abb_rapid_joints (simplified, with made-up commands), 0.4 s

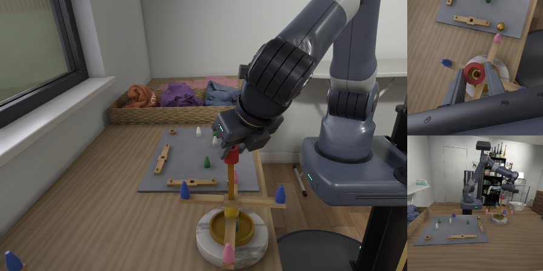R joints -54 34 76 -32 87 -60, 409 283 248, 29 -50 -82, -86 -51 0, 31. Torso joints 479. Camera 422 775 524, 8 -89 -44, -100 -6 -5
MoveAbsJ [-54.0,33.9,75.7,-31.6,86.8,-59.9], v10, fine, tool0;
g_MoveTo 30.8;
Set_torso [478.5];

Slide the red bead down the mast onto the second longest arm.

MoveAbsJ [-53.9,37.1,79.1,-32.0,81.1,-56.5], v150, fine, tool0;
g_MoveTo 19.8;
